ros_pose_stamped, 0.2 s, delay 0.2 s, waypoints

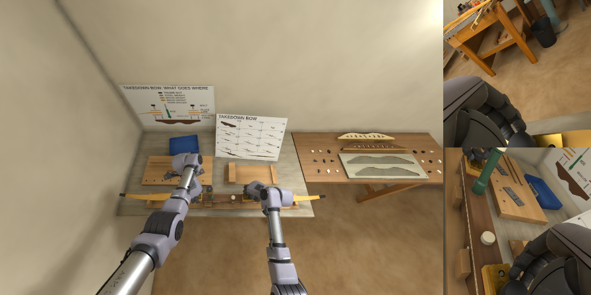R 461 -156 110, 0 0 -100, 66 75 0, 34, tips 14 22 124, 23 71 125, 5 69 125, -12 43 56, -28 40 52. L 463 151 112, 1 0 -100, 90 44 1, 34, tips 16 -22 124, 23 -71 126, 5 -70 125, -12 -42 57, -28 -40 52. Base. Head 0 58. Camera 229 0 968, 53 0 -85, 0 -100 0
right_pose: {position: {x: 0.4606, y: -0.1563, z: 0.1103}, orientation: {x: -0.351, y: -0.936, z: 0.001, w: 0.001}}
right_gripper: {position: 0.0336}
right_thumb: {thumb_x: 0.0141, thumb_y: 0.0216, thumb_z: 0.1244}
right_index: {index_x: 0.0227, index_y: 0.0711, index_z: 0.1251}
right_middle: {middle_x: 0.0050, middle_y: 0.0695, middle_z: 0.1248}
right_ring: {ring_x: -0.0117, ring_y: 0.0427, ring_z: 0.0562}
right_little: {little_x: -0.0276, little_y: 0.0396, little_z: 0.0516}
left_pose: {position: {x: 0.4632, y: 0.1511, z: 0.1116}, orientation: {x: 0.528, y: 0.849, z: 0.002, w: 0.003}}
left_gripper: {position: 0.0338}
left_thumb: {thumb_x: 0.0164, thumb_y: -0.0216, thumb_z: 0.1243}
left_index: {index_x: 0.0226, index_y: -0.0710, index_z: 0.1256}
left_middle: {middle_x: 0.0050, middle_y: -0.0698, middle_z: 0.1253}
left_ring: {ring_x: -0.0116, ring_y: -0.0417, ring_z: 0.0575}
left_little: {little_x: -0.0277, little_y: -0.0398, little_z: 0.0516}
base: {forward: 0.0000, left: 0.0000, turn_left: 0.000}
head: {pan: 0.000, tilt: 1.011}

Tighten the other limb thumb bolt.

right_pose: {position: {x: 0.4622, y: -0.1568, z: 0.1105}, orientation: {x: 0.048, y: -0.999, z: 0.003, w: 0.002}}
right_gripper: {position: 0.0397}
right_thumb: {thumb_x: 0.0147, thumb_y: 0.0193, thumb_z: 0.1249}
right_index: {index_x: 0.0225, index_y: 0.0733, index_z: 0.1251}
right_middle: {middle_x: 0.0050, middle_y: 0.0734, middle_z: 0.1247}
right_ring: {ring_x: -0.0116, ring_y: 0.0408, ring_z: 0.0643}
right_little: {little_x: -0.0275, little_y: 0.0380, little_z: 0.0581}
left_pose: {position: {x: 0.4631, y: 0.1515, z: 0.1116}, orientation: {x: 0.149, y: 0.989, z: 0.003, w: 0.002}}
left_gripper: {position: 0.0386}
left_thumb: {thumb_x: 0.0154, thumb_y: -0.0196, thumb_z: 0.1243}
left_index: {index_x: 0.0234, index_y: -0.0742, index_z: 0.1256}
left_middle: {middle_x: 0.0050, middle_y: -0.0746, middle_z: 0.1253}
left_ring: {ring_x: -0.0115, ring_y: -0.0396, ring_z: 0.0656}
left_little: {little_x: -0.0274, little_y: -0.0380, little_z: 0.0586}
base: {forward: -0.0001, left: 0.0000, turn_left: 0.000}
